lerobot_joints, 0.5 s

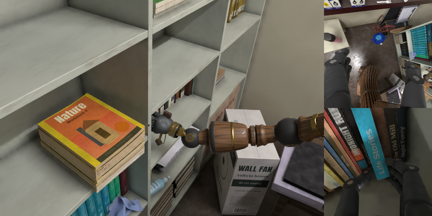R joints 17 35 53 -100 -28 59, 657 -727 153, 75 -65 12, 62 76 21, 26, tips 0 -15 146, 23 24 147, 0 29 148, -23 20 145. L joints 29 108 127 -67 80 -27, 419 376 491, 39 -12 -91, 39 -87 29, 126, tips 0 76 145, 23 -74 147, 0 -74 147, -23 -74 147. Torso joints 622. Camera 765 152 861, -18 -77 -61, -98 20 3
{"right_j1.pos": 16.5, "right_j2.pos": 35.4, "right_j3.pos": 53.4, "right_j4.pos": -100.4, "right_j5.pos": -28.5, "right_j6.pos": 58.6, "right_grip.pos": 21, "right_thumb_x.pos": 0.0, "right_thumb_y.pos": -15.0, "right_thumb_z.pos": 146.1, "right_index_x.pos": 23.0, "right_index_y.pos": 23.9, "right_index_z.pos": 146.9, "right_middle_x.pos": 0.0, "right_middle_y.pos": 28.9, "right_middle_z.pos": 148.0, "right_ring_x.pos": -23.0, "right_ring_y.pos": 20.5, "right_ring_z.pos": 145.4, "left_j1.pos": 28.7, "left_j2.pos": 107.6, "left_j3.pos": 127.4, "left_j4.pos": -66.8, "left_j5.pos": 79.7, "left_j6.pos": -26.8, "left_grip.pos": 100, "left_thumb_x.pos": 0.0, "left_thumb_y.pos": 75.7, "left_thumb_z.pos": 144.9, "left_index_x.pos": 23.0, "left_index_y.pos": -74.1, "left_index_z.pos": 146.5, "left_middle_x.pos": 0.0, "left_middle_y.pos": -74.1, "left_middle_z.pos": 146.5, "left_ring_x.pos": -23.0, "left_ring_y.pos": -74.1, "left_ring_z.pos": 146.5, "t1.pos": 621.6}

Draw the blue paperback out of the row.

{"right_j1.pos": 9.1, "right_j2.pos": 39.5, "right_j3.pos": 69.0, "right_j4.pos": -61.6, "right_j5.pos": -28.3, "right_j6.pos": 24.8, "right_grip.pos": 9, "right_thumb_x.pos": 0.0, "right_thumb_y.pos": 16.0, "right_thumb_z.pos": 126.1, "right_index_x.pos": 23.0, "right_index_y.pos": 4.5, "right_index_z.pos": 140.8, "right_middle_x.pos": 0.0, "right_middle_y.pos": 6.9, "right_middle_z.pos": 142.5, "right_ring_x.pos": -23.0, "right_ring_y.pos": 11.2, "right_ring_z.pos": 148.1, "left_j1.pos": 29.0, "left_j2.pos": 107.1, "left_j3.pos": 127.4, "left_j4.pos": -67.1, "left_j5.pos": 80.1, "left_j6.pos": -26.6, "left_grip.pos": 100, "left_thumb_x.pos": 0.0, "left_thumb_y.pos": 75.8, "left_thumb_z.pos": 144.8, "left_index_x.pos": 23.0, "left_index_y.pos": -74.1, "left_index_z.pos": 146.5, "left_middle_x.pos": 0.0, "left_middle_y.pos": -74.1, "left_middle_z.pos": 146.5, "left_ring_x.pos": -23.0, "left_ring_y.pos": -74.1, "left_ring_z.pos": 146.5, "t1.pos": 621.8}
